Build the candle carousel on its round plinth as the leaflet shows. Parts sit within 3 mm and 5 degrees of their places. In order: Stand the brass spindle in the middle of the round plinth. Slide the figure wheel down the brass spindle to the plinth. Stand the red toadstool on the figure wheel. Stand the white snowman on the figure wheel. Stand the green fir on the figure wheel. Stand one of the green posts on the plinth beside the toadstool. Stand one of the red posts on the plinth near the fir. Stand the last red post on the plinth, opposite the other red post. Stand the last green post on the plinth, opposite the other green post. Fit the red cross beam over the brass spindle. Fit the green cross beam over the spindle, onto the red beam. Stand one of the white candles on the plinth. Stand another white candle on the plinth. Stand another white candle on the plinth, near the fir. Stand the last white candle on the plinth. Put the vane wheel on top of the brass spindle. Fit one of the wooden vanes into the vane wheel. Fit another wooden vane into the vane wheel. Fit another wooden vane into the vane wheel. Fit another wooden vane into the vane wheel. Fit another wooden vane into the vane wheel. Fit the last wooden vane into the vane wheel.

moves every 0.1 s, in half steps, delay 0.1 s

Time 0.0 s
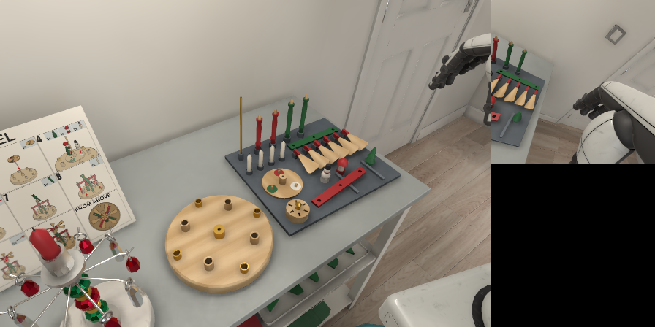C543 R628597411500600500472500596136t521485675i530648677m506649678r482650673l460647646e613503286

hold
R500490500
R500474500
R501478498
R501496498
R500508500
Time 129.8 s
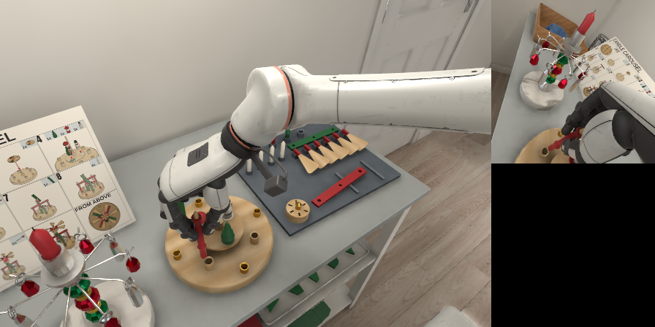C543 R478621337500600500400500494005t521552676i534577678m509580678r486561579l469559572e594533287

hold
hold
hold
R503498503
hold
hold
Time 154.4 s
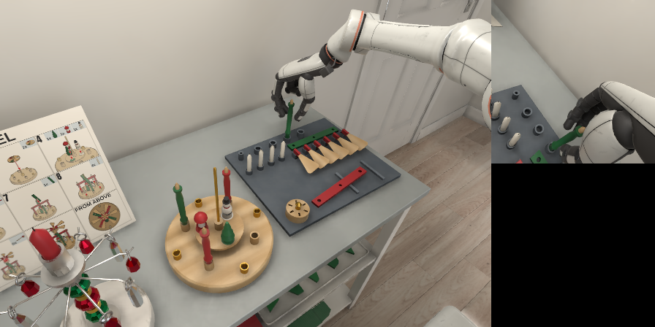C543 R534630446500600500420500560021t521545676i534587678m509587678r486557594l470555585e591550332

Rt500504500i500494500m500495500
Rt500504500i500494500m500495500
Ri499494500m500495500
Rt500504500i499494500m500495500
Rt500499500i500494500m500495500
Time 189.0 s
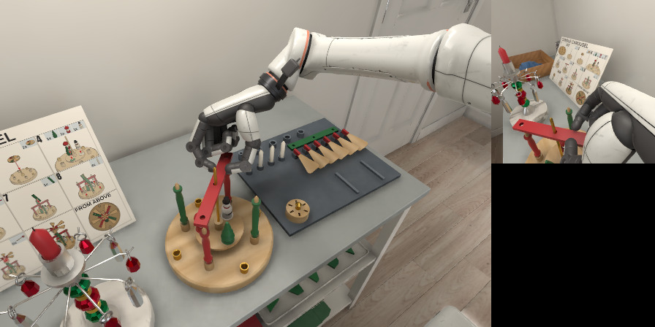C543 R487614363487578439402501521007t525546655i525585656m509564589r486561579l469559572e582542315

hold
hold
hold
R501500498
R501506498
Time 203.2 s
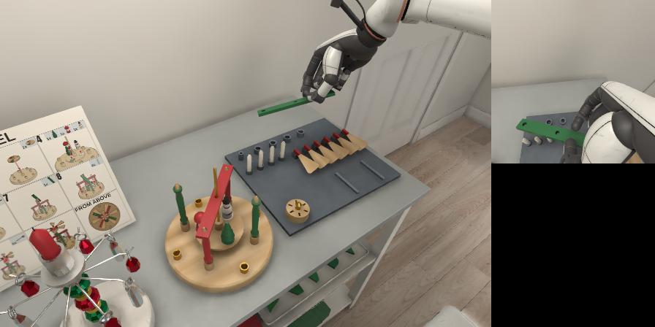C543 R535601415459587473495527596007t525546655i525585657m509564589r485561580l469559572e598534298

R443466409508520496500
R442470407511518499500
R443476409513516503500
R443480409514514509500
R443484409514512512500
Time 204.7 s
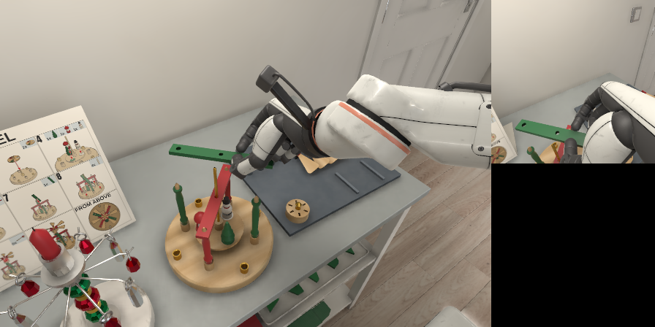C543 R496596357436577508519505598007t525546655i525585657m509564589r486561579l469559572e625535270

Rt500504498i501496498m500500501r500500501l501500501
Rm500500502r500499502
Rl501499502
R502500504m500499502
hold
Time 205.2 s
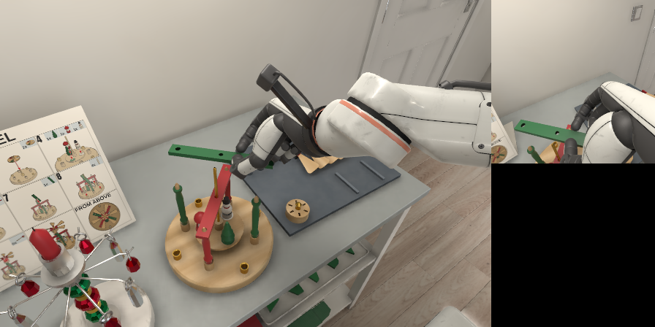C543 R496596357436577507518506598007t525546655i525585657m509564591r486560581l469558574e625535270

hold
hold
R494502492500502500500
R487504484497504500500
R486506483
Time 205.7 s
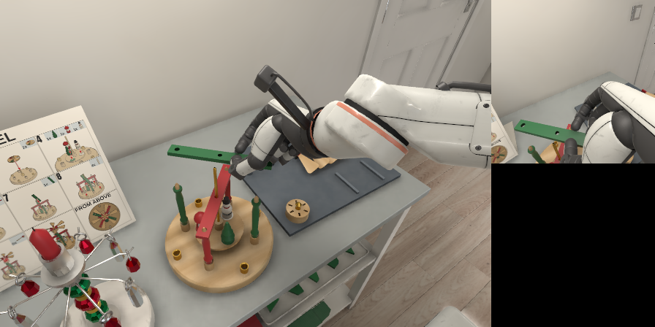C543 R494596355436577507520507598007t525546655i525585657m509563592r486560582l469558574e624535271

R490508487498502499500
hold
R498500499
hold
hold
hold
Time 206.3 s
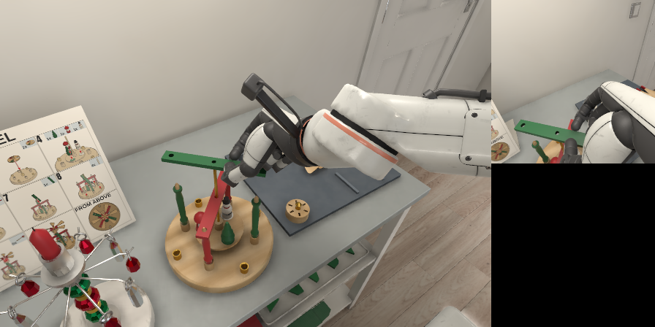C543 R493598354437577508521507598007t525546655i525585657m509563592r486560582l469558574e623535272

R503502500497500500500
R503506500
R502508501
R502508501
R503506500
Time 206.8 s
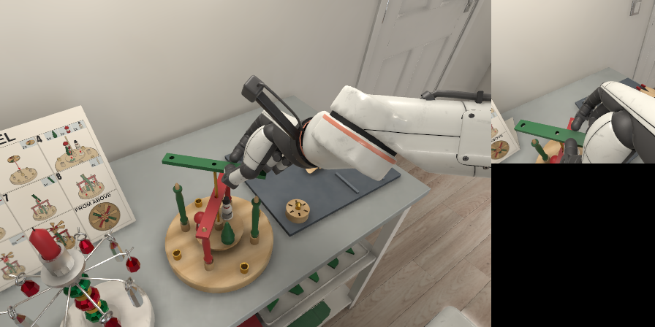C543 R493599354437577507521509597007t525546655i525585657m509563592r486560582l469558574e623535272

R503506500
R502506501
R502508501
hold
hold
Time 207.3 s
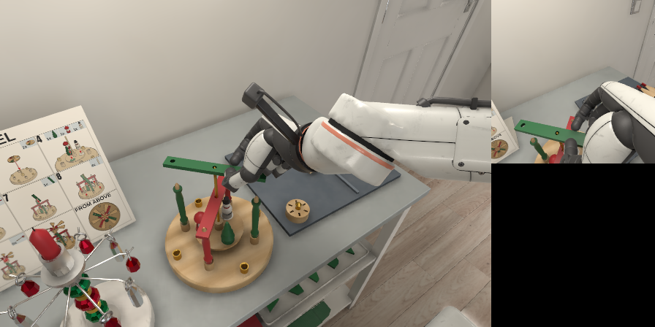C543 R493601354437577507521509597007t525546655i525585657m509563592r486560582l469558574e622535272

hold
R500522500498502499500
R498542499
R498550499
R501540498
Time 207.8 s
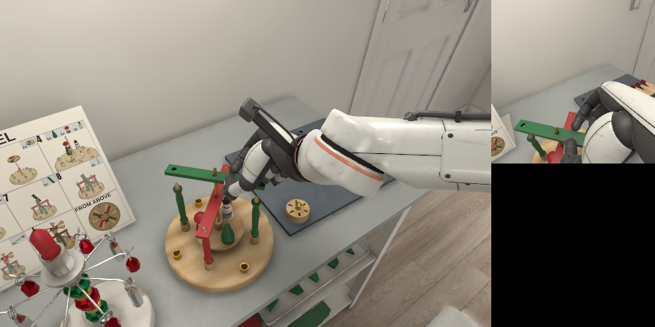C543 R492609353438578507522509597007t525546655i525585657m509563592r486560582l469558574e620534273

R503524500
hold
hold
hold
R501500498
R501506498
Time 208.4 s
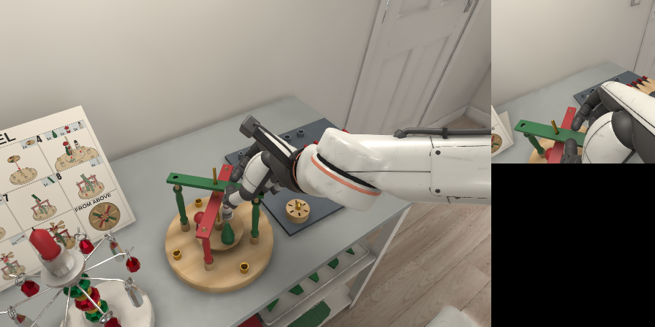C543 R493612353437578507522509597007t525546655i525585657m509563592r486560582l469558574e620534274

R502508501
R502508501
R503508500
R503506500
R500506500
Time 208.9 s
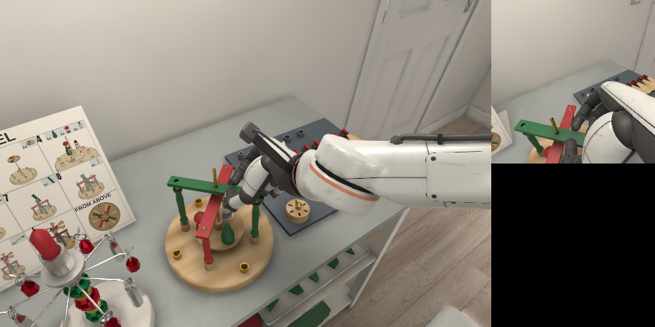C543 R493614353437578507522509597007t525546655i525585657m509563592r486560582l469558574e619534274

R500506500
R503506500
R503508500
R502508501
R502508501
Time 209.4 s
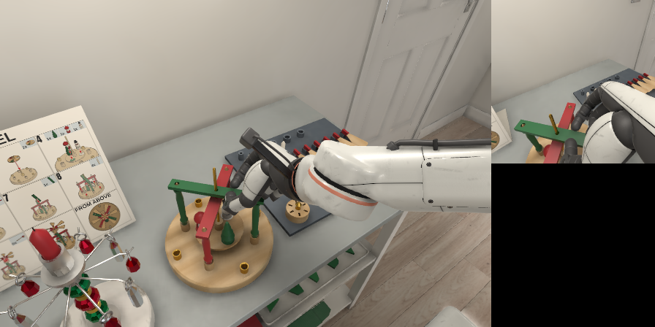C543 R493617353438578507522509597007t525546655i525585657m509563592r486560582l469558574e618534274

R503506500
hold
hold
hold
R502498501498500493500t500502499i500498499
R500498500497498487500t501500500i500499500
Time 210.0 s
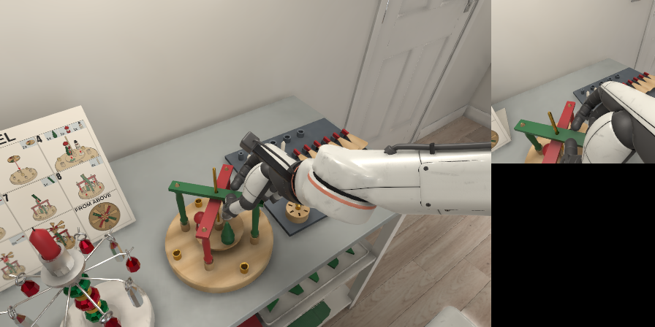C543 R493618353438578507522509597007t525546655i525585657m509563592r486560582l469558574e617533275

Rt500499500i500501500
Rt500498500i500502500
R502498501t500497500i500503500
Rt499496500i499506500m500499503r500499502l500499502
Rt499498500m500499508r500497505l501498505
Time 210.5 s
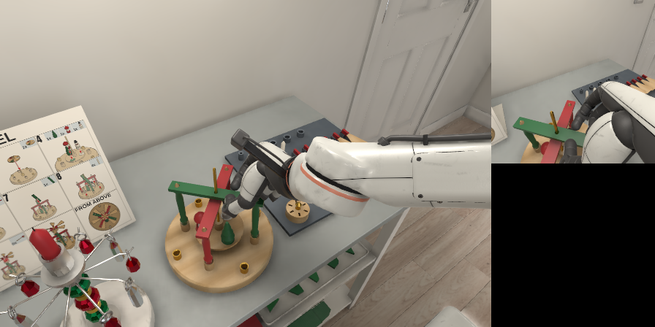C543 R493618353442581505521509597010t525543655i525587657m509563592r486560582l469558574e616533275

Rm500500509r500497505l500499505
R503496500m500500509r500496505
R503484500r500498504l500500502
R500470500m500500503r500500503l501500502
R500464500m500500502r500500503l501500502
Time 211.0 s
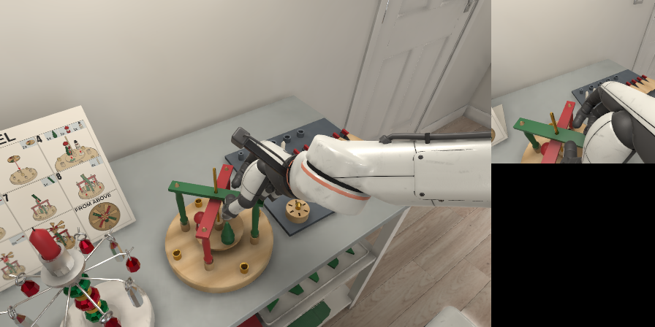C543 R493615353442581505521509597014t524542655i524592657m509562604r486555589l469556580e617533275

R500468500r500500503l501500502
R502482501r500500503l500500502
R502494501r500501502l500500502
hold
Rr500501501l501499501
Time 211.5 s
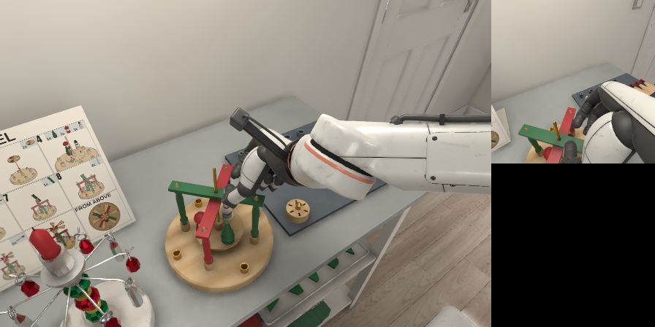C543 R493610353442581505521509597013t524542655i524592657m509561605r486557594l470556584e618534274

Rl501499501
Rt500496505i500505506m499500506
Rt500481517i500523518m498503527
Rt501460522i504542521m498531559
Rt499454515i506543513m498577564
Rt499464504i505530502m501575542
Rt497482498i506510499m502551513
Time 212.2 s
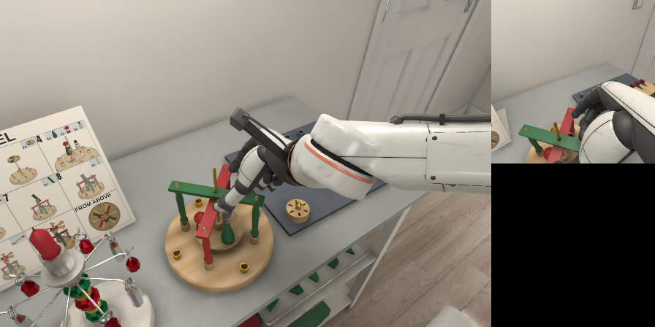C543 R493610353442581505521509597105t524498678i529638679m507610674r486557594l470556584e618534274

Rt498491498i504507498m502524500
hold
Ri501504499
Rt500502501i501500500m500499500
R502494501t500511501i500490501m500492500
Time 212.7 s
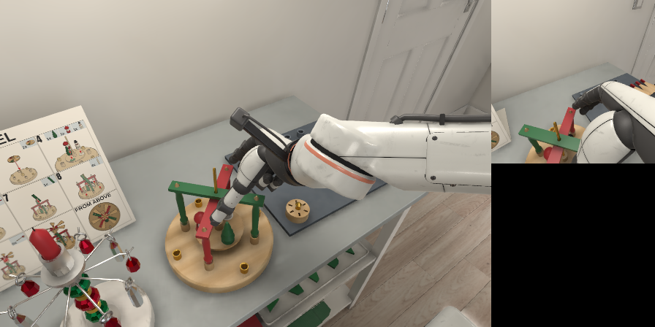C543 R493610353442581505521509597136t521484675i533649677m509649678r486557594l470556584e618534274

R503484503t500516501i500485501m500487500
R507476511500496497500t500513500i500486500m500487500
R511472522499492494500t500507500i500488500m500487500
R516474534501490493500i500488500m500487500
R521474544501486490500t500501498i500487500m500488500
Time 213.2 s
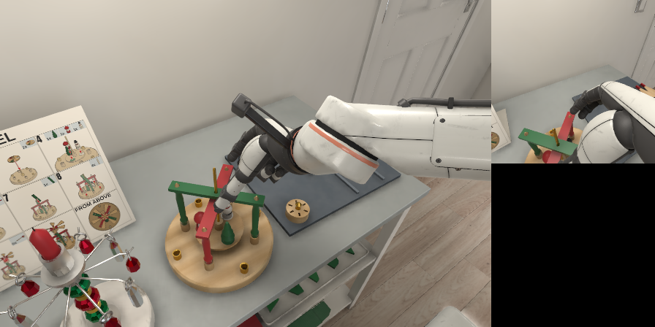C543 R494605356444583503518509598108t522501677i533629678m509631678r486557594l470556584e618534273

R524482549502484488500t500508500i500488500m500488500
R525488552502484488500t500513500i500488500m500488500
R525494552503486487500t500512500i500488500m500488500
R523496550503486487500t500511500i500488500m500488500
R523498548505484488500t500511500i500488500m500488500
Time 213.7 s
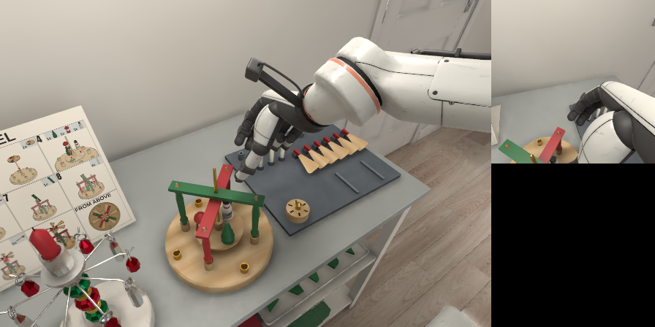C543 R501602370454589496504506600076t521513676i533609678m508612678r486557594l470556584e612533274

R524500549505484488500t500511500i500488500m501488500
R526502550505486488500t500511500i500488500m501488500
R523504548505486488500t500511500i500489500m500488500
R523506548506484489500t500511500i500495500m500495500
R524508549506484489500t500511500i500497500m500495500
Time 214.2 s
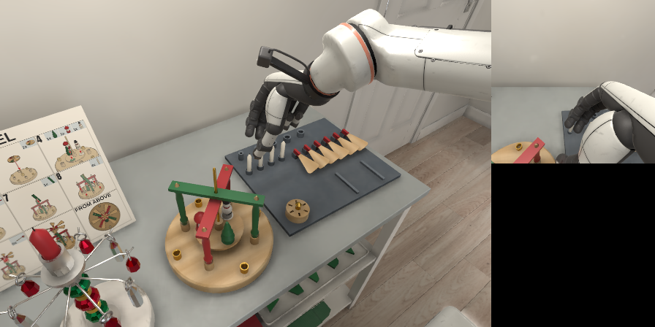C543 R507603383466594493489504599041t521529677i533591678m509593678r486557594l470556584e606532279

R524510549506486489500t500511500m500497500
R523508548506486489500t500502500i500497500m500498500
R523512548506484489500t501512497i499493498m499492498r500501497l500500498
R523514548506484489500t500504500i501500500m500499500r500501500l500500501
R524516546506486489500t500508498i500498499m500497499r500500499l500500499
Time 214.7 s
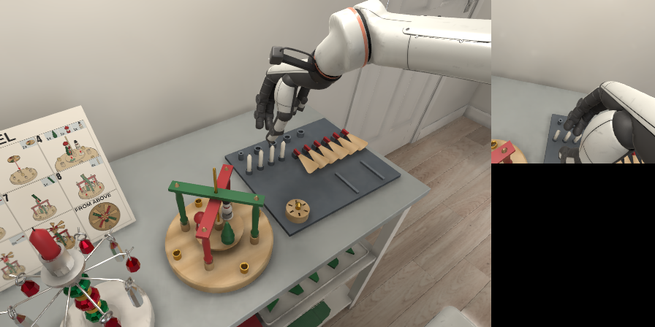C543 R513606395476597492475501597026t522540676i533587678m509589677r486557593l470556584e601532285

R524518546508486491500t501512497i499496499m500496498r500500497l500501497
R523520545508486491500t499498500i500501500m500502500r500500501l500500501
R524522546509486489500t499495502i500504501m500504501
R522524542508486491500m500505502l500500502
R522526542509486492500l501500501
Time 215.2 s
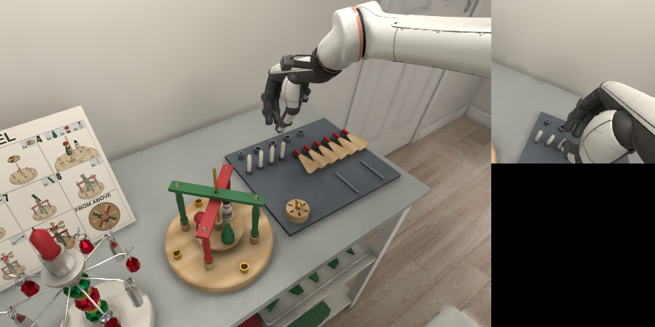C543 R521613410488599496460499592022t521545676i533588678m509588677r486557594l469556585e596534296

R521530541509486492500
R521534538508488494500
R519538534507488495500
R518540528507490495500
R513540522507494495500
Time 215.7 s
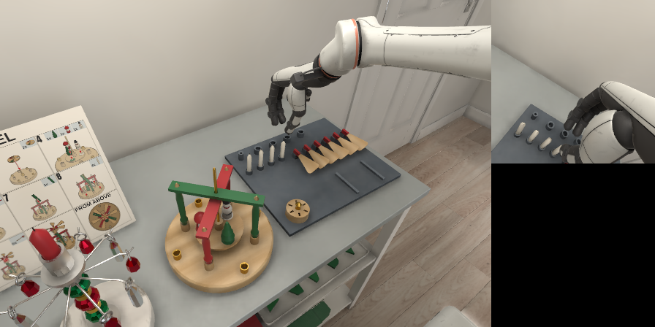C543 R526622421495600501448496585024t521543677i533589678m509589678r486557594l470556585e594536304

R510540513505496497500
R505530507
R503522503500498500500
R501512498
hold
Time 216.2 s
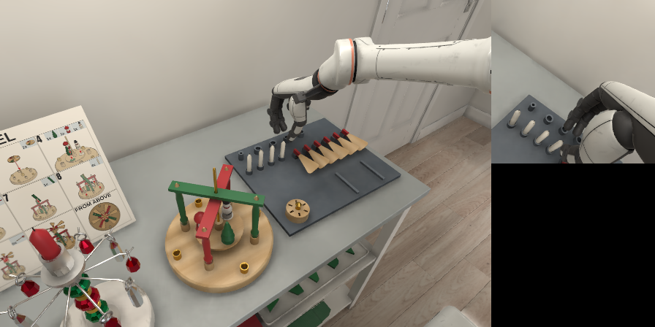C543 R528631424497600503445496584024t521543677i533589678m509589678r486557594l470556585e593537307

hold
R501496498
hold
hold
R503496497
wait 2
